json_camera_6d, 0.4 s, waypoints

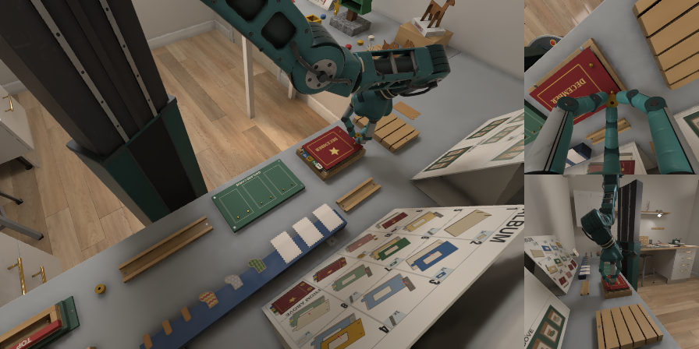R 272 -113 719, 1 57 82, 87 40 -29, 14, tips 0 -15 152, 15 8 152, -13 7 152. Base. Camera 607, -1 -57 -82
{"arm": {"position": [0.272, -0.113, 0.719], "rotation": [0.488, -0.720, 0.494, 0.873, 0.395, -0.286], "gripper": 0.014, "thumb": [0.000, -0.015, 0.152], "index": [0.015, 0.008, 0.152], "middle": [-0.013, 0.007, 0.152]}, "base": [0.000, 0.000, 0.000]}

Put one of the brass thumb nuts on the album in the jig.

{"arm": {"position": [0.273, -0.108, 0.725], "rotation": [0.377, -0.762, 0.526, 0.926, 0.307, -0.219], "gripper": 0.000, "thumb": [0.000, -0.006, 0.148], "index": [0.007, 0.000, 0.147], "middle": [-0.004, -0.002, 0.146]}, "base": [-0.001, 0.000, 0.000]}
